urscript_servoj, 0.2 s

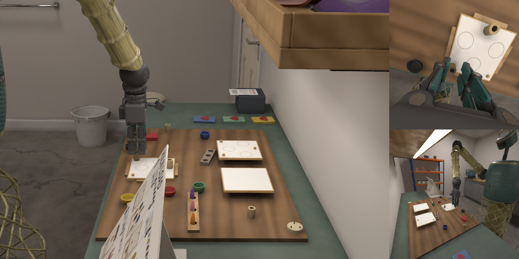R joints 132 18 27 120 -62 -37 65, 626 -114 71, 1 0 -100, -2 -100 0, 27. Torso joints 655. Base. Camera 744 -1416 660, 4 92 -38, 100 -4 2
servoj([2.3119, 0.3210, 0.4797, 2.0868, -1.0894, -0.6391, 1.1369])
rq_move(193)
set_torso([0.655])
set_base([0.000, 0.000, 0.0000])

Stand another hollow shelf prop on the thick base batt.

servoj([2.3230, 0.3942, 0.4904, 2.0340, -1.0516, -0.7214, 1.0309])
set_base([0.000, 0.000, 0.0001])
